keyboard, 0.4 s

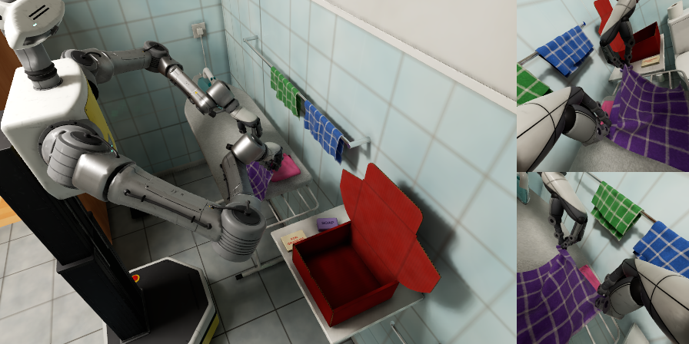R -4 832 874, 6 99 8, 58 -10 81, 0, tips 18 48 133, 25 60 136, 7 58 135, -11 54 131. L -77 850 1055, 10 99 -5, -91 11 40, 0, tips 19 -51 132, 26 -61 136, 6 -56 133, -11 -55 131. Base. Camera 999, -4 70 71, 100 6 0

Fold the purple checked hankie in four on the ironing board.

R> d9 r10 w6 i1 e2 L> d9 r15 w8 q3
